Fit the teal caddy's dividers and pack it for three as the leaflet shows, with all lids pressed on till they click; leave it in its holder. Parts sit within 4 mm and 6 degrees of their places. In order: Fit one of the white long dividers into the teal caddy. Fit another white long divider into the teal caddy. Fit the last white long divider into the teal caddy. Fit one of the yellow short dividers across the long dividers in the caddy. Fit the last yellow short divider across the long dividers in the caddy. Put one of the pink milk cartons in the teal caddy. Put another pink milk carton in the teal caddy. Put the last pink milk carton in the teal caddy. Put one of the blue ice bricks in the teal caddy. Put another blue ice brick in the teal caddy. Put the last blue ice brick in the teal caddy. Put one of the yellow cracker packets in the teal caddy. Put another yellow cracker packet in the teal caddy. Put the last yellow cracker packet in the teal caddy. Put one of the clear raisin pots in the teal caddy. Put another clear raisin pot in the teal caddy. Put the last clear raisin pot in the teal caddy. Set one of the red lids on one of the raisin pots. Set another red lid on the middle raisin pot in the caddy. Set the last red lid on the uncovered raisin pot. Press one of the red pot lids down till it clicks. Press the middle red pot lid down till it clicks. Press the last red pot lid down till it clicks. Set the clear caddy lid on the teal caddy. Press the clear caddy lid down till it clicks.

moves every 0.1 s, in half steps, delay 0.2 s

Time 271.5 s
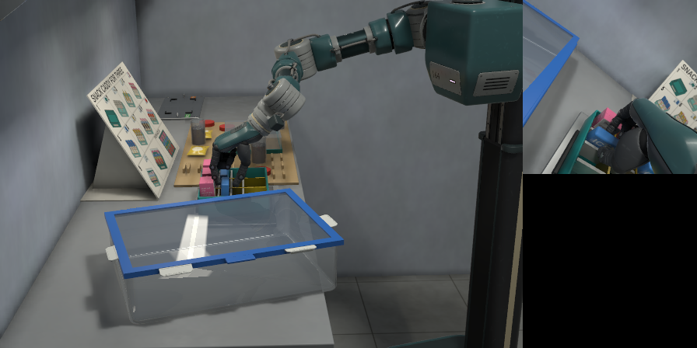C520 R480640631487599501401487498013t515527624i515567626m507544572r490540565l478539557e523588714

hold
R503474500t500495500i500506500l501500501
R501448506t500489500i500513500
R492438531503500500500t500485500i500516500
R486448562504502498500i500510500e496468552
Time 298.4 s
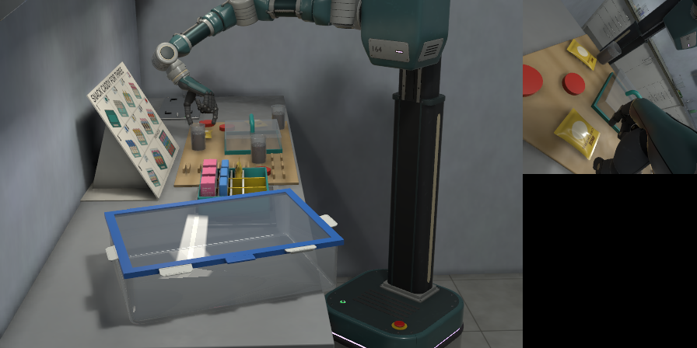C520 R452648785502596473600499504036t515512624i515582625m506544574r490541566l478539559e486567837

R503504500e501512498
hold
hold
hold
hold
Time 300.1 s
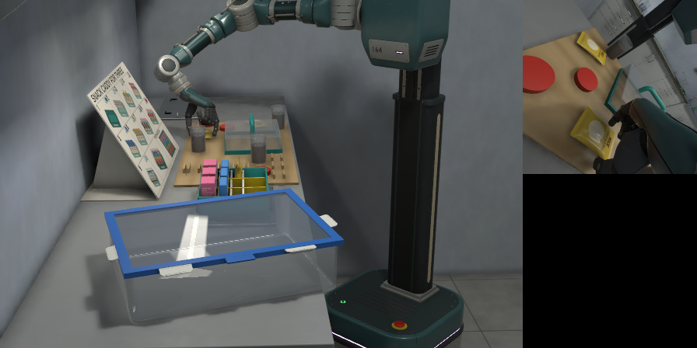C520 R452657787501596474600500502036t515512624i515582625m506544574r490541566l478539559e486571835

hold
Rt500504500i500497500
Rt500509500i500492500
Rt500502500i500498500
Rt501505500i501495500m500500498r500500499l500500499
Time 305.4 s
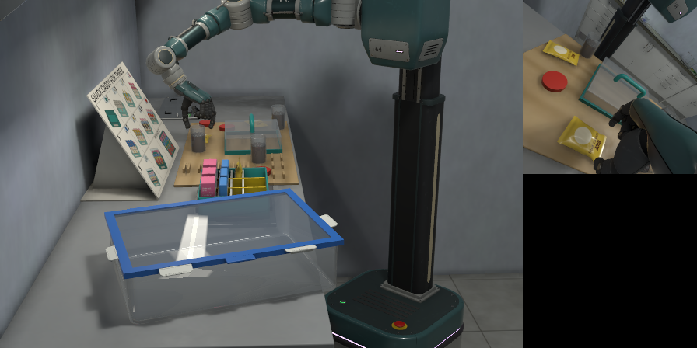C520 R451649776500600498600500494036t515512624i515581625m506543574r490540566l479539559e482569823

hold
hold
R503512500
R506524499
R504530498
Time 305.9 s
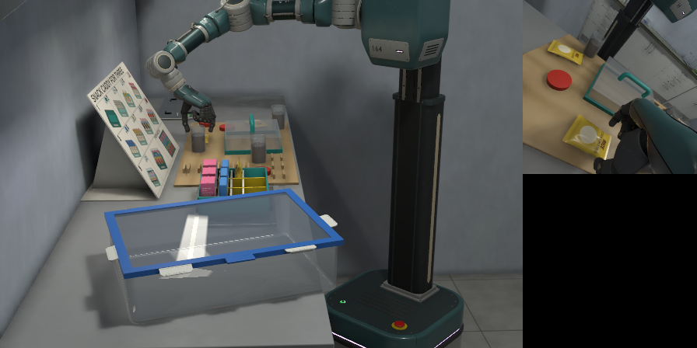C520 R451650776500600499600500495036t515512624i515581625m506543574r490540566l479539559e482570821

R503528500500500503500
R503520500
R504512501
hold
R504502501
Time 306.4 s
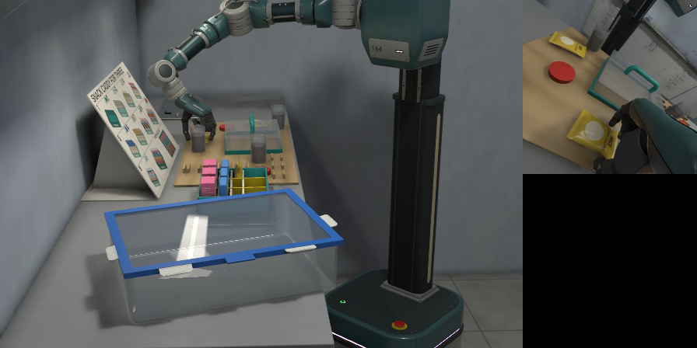C520 R451657776499600500600501495036t515512624i515581625m506543574r490540566l479539559e481573820

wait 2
Rt500504500i500497500
Rt500509500i500491500
Rt500503500i500497500
Rt500504500i501495500m500500498r500500498l500500499
Rt500503500i501495500m500500497r500500497l500500498
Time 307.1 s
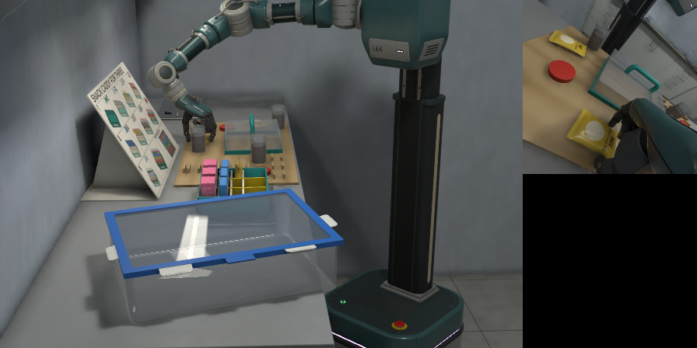C520 R451657776500600499600500495029t515517624i514578625m506543574r490540566l479539559e481573820

Ri501495500m500500497l500500497
Rm500500497r500500497
Rt500503500i500495500m500500497l500501498
Rr500501498
Ri500495500
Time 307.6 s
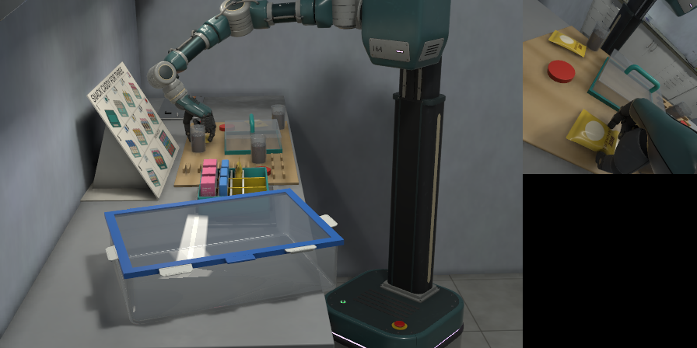C520 R451657776500600499600500495025t515520624i515576625m506544570r490540562l479539556e481573820

Rt500503499i501494499
hold
Ri501494500
hold
Rt500501500
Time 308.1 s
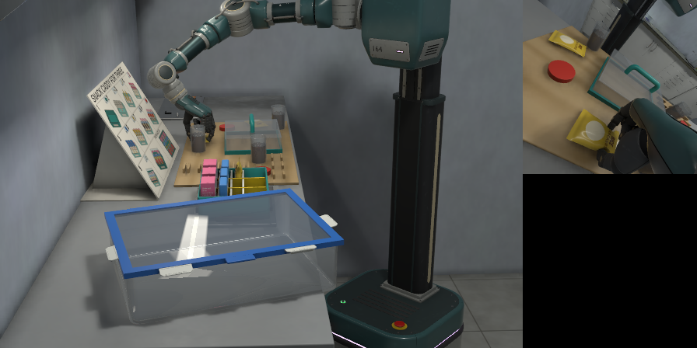C520 R451657776500600499600500495020t515524624i515572625m506543569r490541561l478540555e481573819

Rt500502500i500496499
Ri500495499
Rt500502500
hold
R500498503
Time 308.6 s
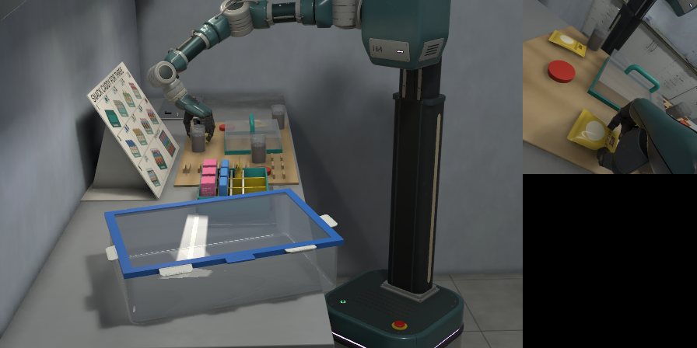C520 R451657776500600499600500495017t515525624i515570625m506543569r490541561l478540555e481573820

R500476510
R502448517t500502500e504472525
R508416519499504502500i501498500
R513398512498508503500
R520402483492514507500i500498500
R527416447488522513500i500499500m500500501
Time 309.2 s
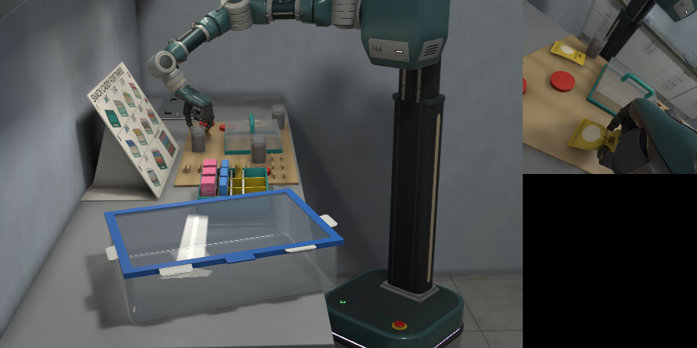C520 R451648779499600499600501494015t515526624i515568625m506543568r490541561l478540555e483568826

R531442418485528516500t500500501r500500501l501499501
R534466401484530515500m500500502r500499502e504486505
R536482395482532514500m500500502l501499502e498490493
R535484392481532516500m500500502r500500502e497490490
R534486393481532518500l500500501
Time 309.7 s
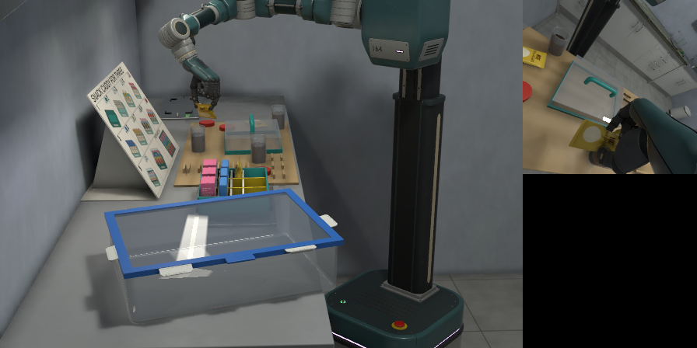C520 R457629764486599490596511473015t515526625i516568625m506543569r490541562l479540556e486563834

R535486392481530518500m500500502r500500501
R534486391481530518500l500500501
R534488391481532518500r500500501e488486456
R534488391481532518500e488478446
R535488389481532518500e489470434
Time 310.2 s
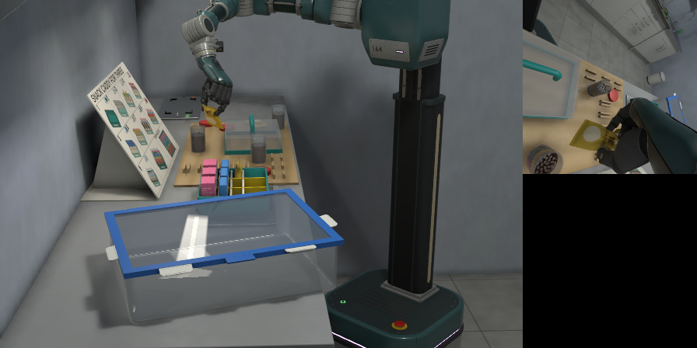C520 R464625735467593483582518445015t515526625i516568625m506543572r490540564l479539558e484560829

R535488389481532518500
R534486391481530518500
R534488391481530518500
R535488389481530518500
R536488387481530518500
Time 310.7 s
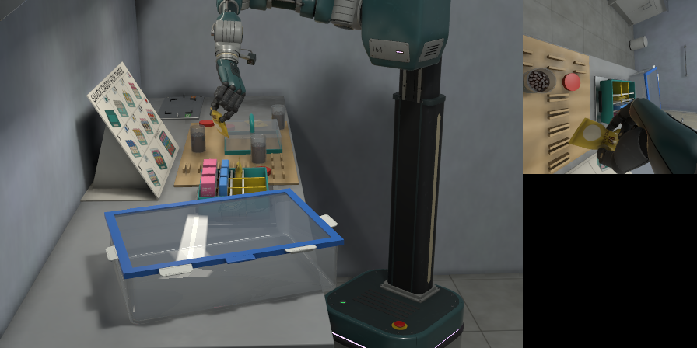C520 R472621706448583482559519421015t515526625i516568625m506543572r490541565l479539558e481552810

R535488386481530518500
R535488386481532518500e522522379
R535488386481532518500e534522373
R535488386481532518500e547528370
R532492389483532520500e559530374
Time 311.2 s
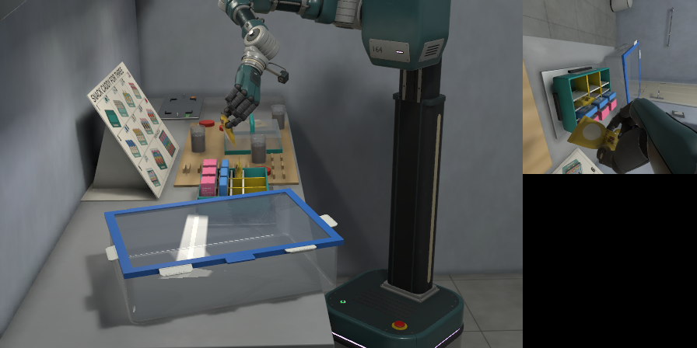C520 R480617674430571488528512405015t515526625i516568625m506543572r490541565l479539558e486554774

R531514398483528520500e568544378
R527536413485524516500e568552398
R517548448492514511500
R507546480496506505500
R501534498
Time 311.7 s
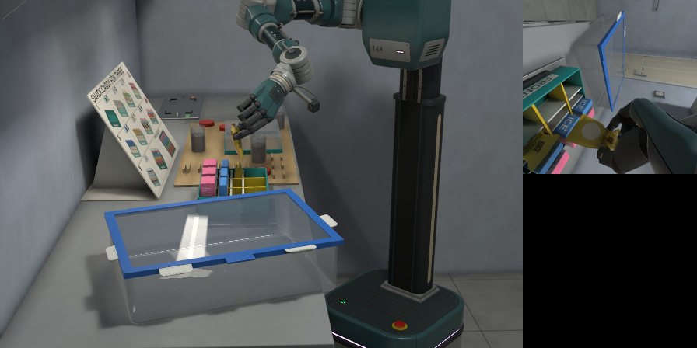C520 R487620648420559498503501400015t515526625i516568625m506543572r490541565l479539558e501564747

R500518500499500502500
hold
R503502500
hold
hold
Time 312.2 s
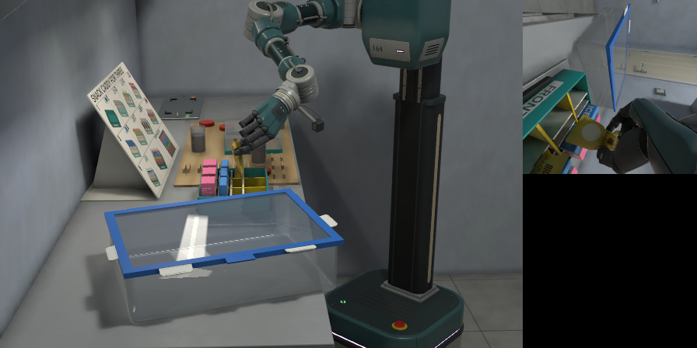C520 R486626647419558499501500400015t515526625i516568625m506543572r490541565l479539558e502568746

hold
hold
R503500502
hold
hold
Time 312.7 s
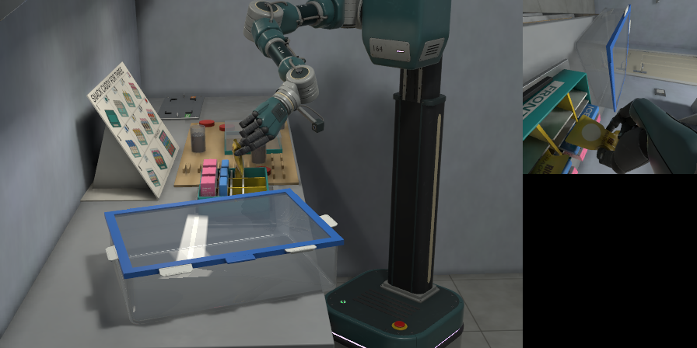C520 R486626647419558499502500400015t515526625i516568625m506543572r490541565l479539558e502568746

hold
R504502501501500508500
R506504502502500517500
R510508503504500525500
R510508503504500528500
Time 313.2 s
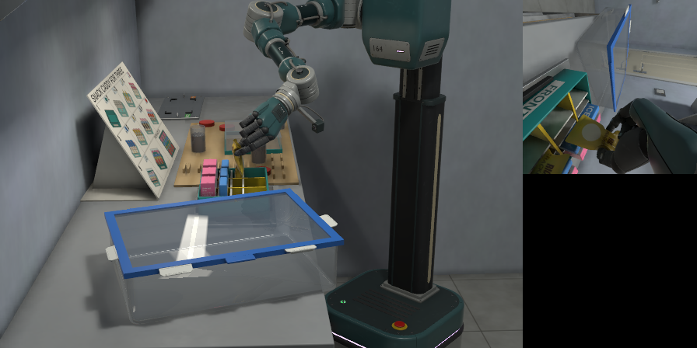C520 R487627647416555499502500400015t515526625i516568625m506543572r490541565l479539558e503568745

R509508502503500522500
R507504500502500514500
R504502501501500508500
R503500500501500506500
hold
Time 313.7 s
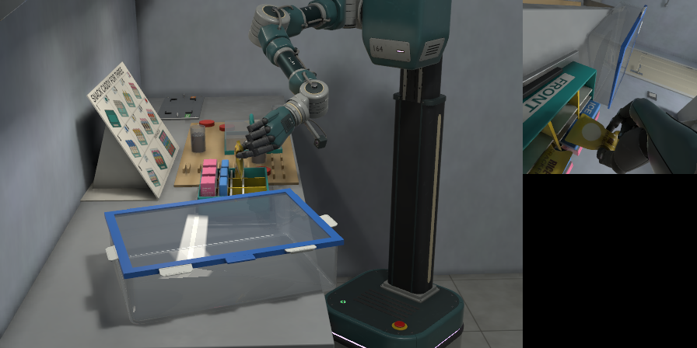C520 R488628648408540500501504400015t515526625i516568625m506543572r490541565l479539558e506570742

hold
hold
hold
hold
hold
